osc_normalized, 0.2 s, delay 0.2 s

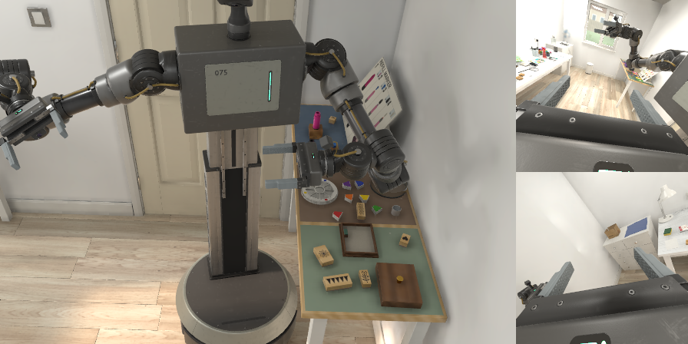R 440 -499 614, 93 35 -12, 28 -87 -40, 110. L 466 7 515, -14 -99 -7, -99 14 5, 110. Base. Camera 1366 -211 1285, -74 16 -65, 19 98 3

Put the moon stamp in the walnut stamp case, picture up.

[0.000, 0.000, 0.000, 0.000, 0.000, 0.000, -1.00, 0.000, 0.000, 0.000, 0.000, 0.000, 0.000, -1.00, 0.074, 0.000, 0.000]
